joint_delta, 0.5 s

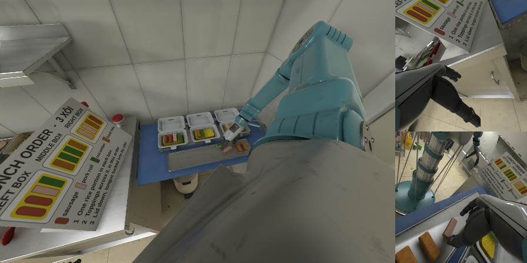R joints -43 107 -23 96 5 37 33, 232 -458 56, 0 0 -100, 28 96 0, 40, tips 15 9 125, 15 85 126, 7 43 74. L joints -29 21 -8 135 -1 -65 23, 280 237 41, 0 0 -100, -100 0 0, 96, tips 15 12 123, 21 -106 124, 4 -106 125. Torso joints 424. Base. Head -48 49. Camera 86 -58 627, 44 -48 -76, -74 -67 0

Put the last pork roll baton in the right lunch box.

R388469616468467493517498t500503500i500498500m500500500 B500500500
